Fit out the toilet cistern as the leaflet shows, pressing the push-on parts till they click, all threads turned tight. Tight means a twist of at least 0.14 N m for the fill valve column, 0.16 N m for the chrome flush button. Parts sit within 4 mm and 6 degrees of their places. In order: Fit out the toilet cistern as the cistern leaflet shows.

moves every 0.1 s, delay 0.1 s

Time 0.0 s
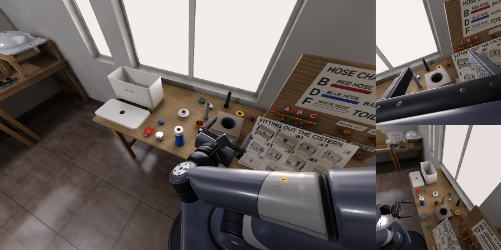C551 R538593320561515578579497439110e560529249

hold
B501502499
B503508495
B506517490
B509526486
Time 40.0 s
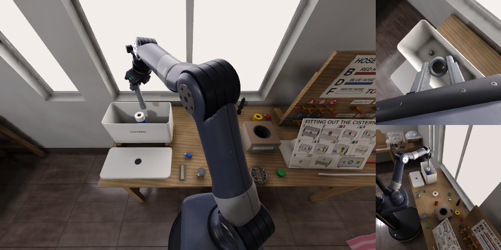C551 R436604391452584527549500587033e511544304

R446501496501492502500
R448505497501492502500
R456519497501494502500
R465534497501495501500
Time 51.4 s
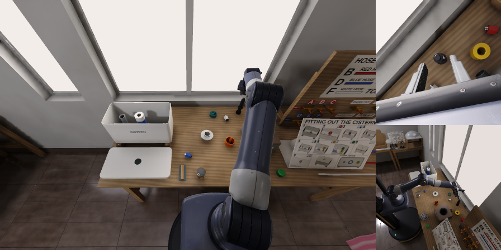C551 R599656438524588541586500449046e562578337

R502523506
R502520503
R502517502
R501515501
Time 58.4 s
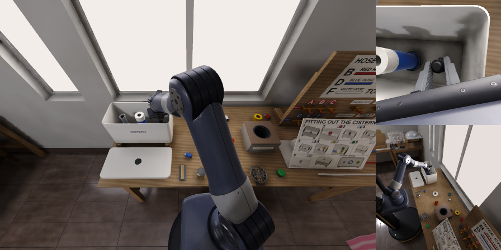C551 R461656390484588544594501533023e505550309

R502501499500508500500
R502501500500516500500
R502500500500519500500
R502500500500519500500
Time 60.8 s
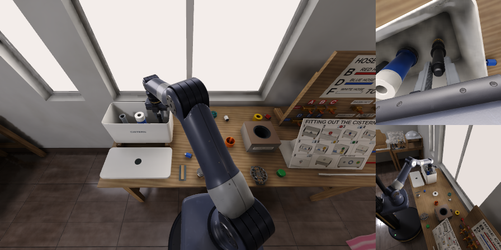C551 R461657388500600500600500490024e501565321

hold
R502499499500504500500
R502499499500523500500
R502499499500544500500
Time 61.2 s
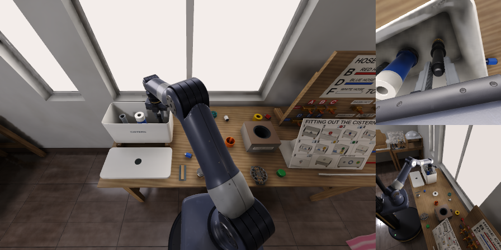C551 R461657389499600500599501484024e501564322

R502499499500554500500
R502500499500556500500
R502500499500556500500
R502500499500557500500
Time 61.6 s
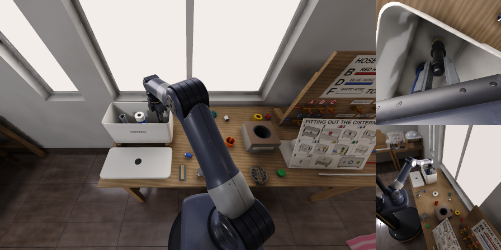C551 R461657389499600500558500418024e501565322

R502500499500555499500
R502500499500555499500
R502500499501556499500
R502500499501555499500
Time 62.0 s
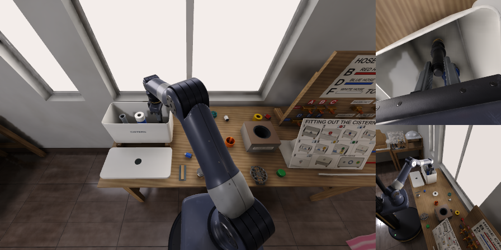C551 R461657388499600500478500402024e501565322

R502500499500556499500
R502500499500556499500
R502500499501556499500
R502500499501555499500
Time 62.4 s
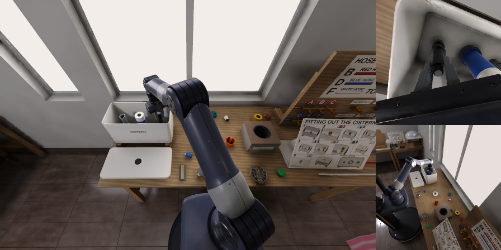C551 R461657388499600500413499450024e501565322

R502500499500556499500
R502500499500556499500
R502500499500555499500
R502500499500555499500
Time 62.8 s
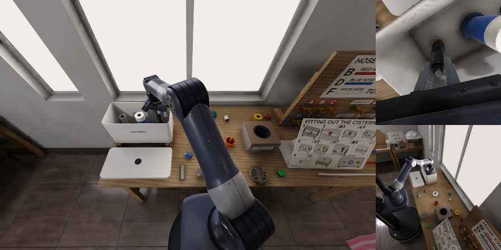C551 R461657388499600500405499532024e501565322

R502500499500555499500
R502500499500556499500
R502500499500555499500
R502500499500555499500
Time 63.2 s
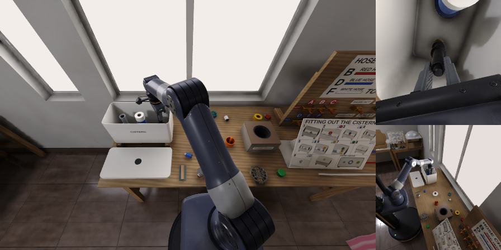C551 R461657388499600500460499592024e501565322

R502500499500555499500
R502500499500554499500
R502500499500554499500
R502500499500552499500
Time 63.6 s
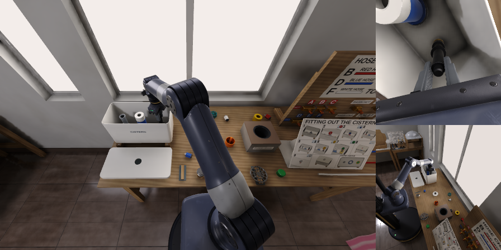C551 R461657389499600500540500592024e501565322

R502499499500533499500
R502499499500512499500
hold
hold
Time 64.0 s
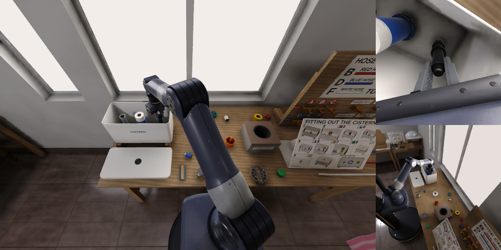C551 R461657389499600500573500568024e501565322

R502499499500499499510
hold
hold
hold
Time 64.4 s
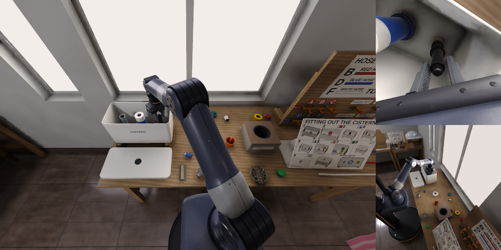C551 R461657389500600500573500569034e501565322

R501499499500496500500
R501499499500475500500
R501499499500453500500
R501499499500444500500
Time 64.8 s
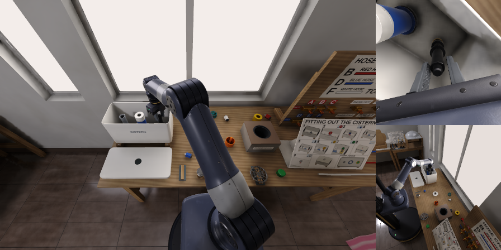C551 R461657389500600500552500585034e501565322

R501499499499443500500
R501499499499442500500
R501499499500441500500
R501498499500440501500
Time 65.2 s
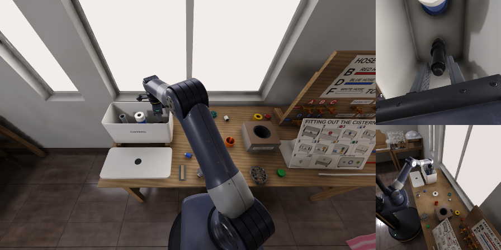C551 R461658388500600500468500595034e501565322

R501498499499441500500
R501499499500441500500
R500500499500441500500
R501499499500442500500
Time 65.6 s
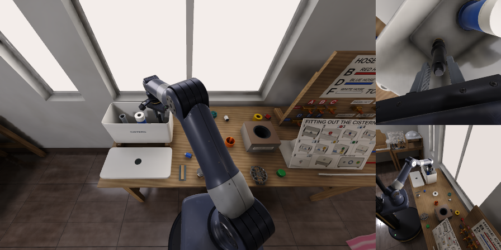C551 R461657388500600501407500536034e501565322

R501499499499441500500
R501498499499441500500
R501499499500441500500
R501499499500442500500
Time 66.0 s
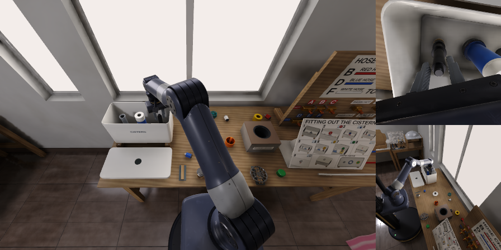C551 R461657388500600500414500449034e501565322

R501499499500442500500
R501499499500441500500
R501498499500442500500
R501498499500442500500
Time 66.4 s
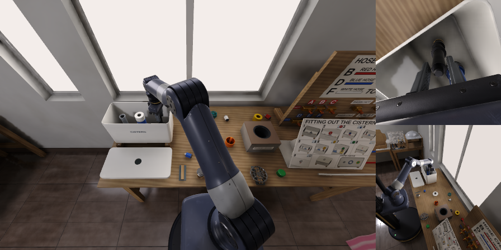C551 R461657388500600500484500401034e501565322

R501499499499441500500
R501499499499441500500
R501499499500445500480
R501499499501466500500
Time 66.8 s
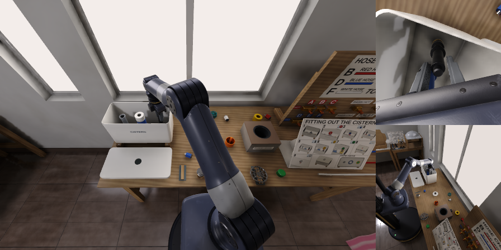C551 R461657388500600500566500425034e501565322

R501499499500488500500
hold
R501499498500504500500
R501499498500525500500
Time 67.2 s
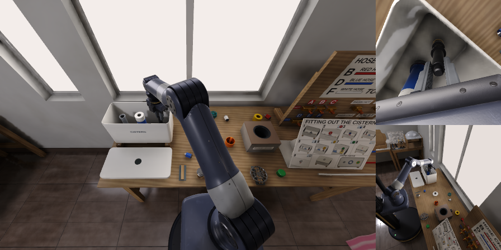C551 R461657389500600501579501439023e501565322

R501499498500547500500
R501499499500557500500
R501499499500559500500
R501499499501558500500
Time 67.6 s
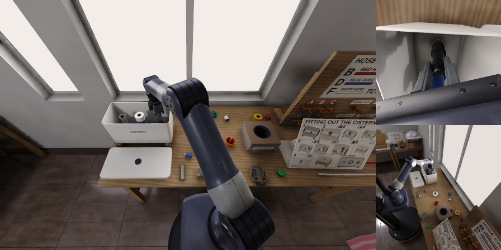C551 R461657388500600500522500403023e501565322

R501499499501558500500
R501499499501559500500
R501499500501559500500
R501499500501559500500
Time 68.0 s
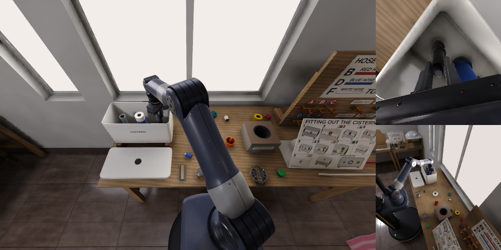C551 R461657388500600500439500421023e501565322

R501499500501558500500
R502499500501558499500
R502499500501559499500
R502499500501558499500
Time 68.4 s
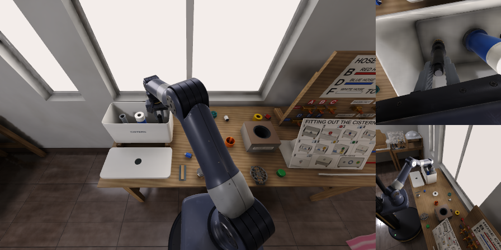C551 R461658388499600500400499497023e501565322

R502499500501559499500
R502499500501559499500
R502499500501559499500
R503499500501558499500
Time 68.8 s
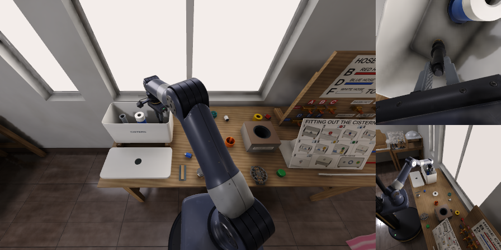C551 R461658388499600500435499576023e501565322

R503499500500559499500
R503499499500559499500
R503499499500558499500
R503499499500558499500
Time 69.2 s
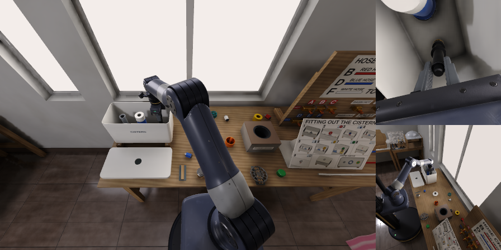C551 R461658388499600500518500598023e501565322

R503499499500554499500
R503499499500534499500
R503499498500513499500
hold
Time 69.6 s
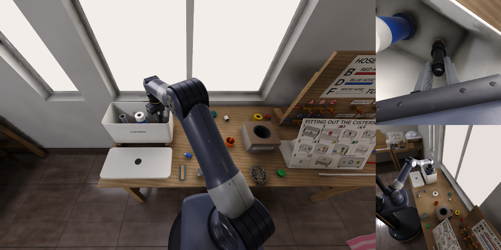C551 R461658389499600501572500569023e501565322

hold
R503499499500499499511
hold
hold
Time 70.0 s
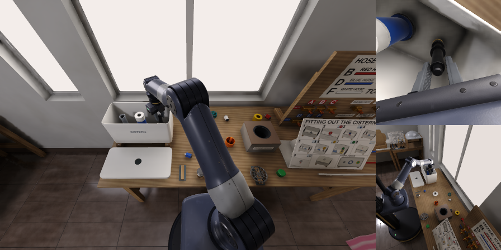C551 R461658389499600501573500569034e501565322

hold
R500499498500496500500
R501499498500476500500
R501499499500453500500
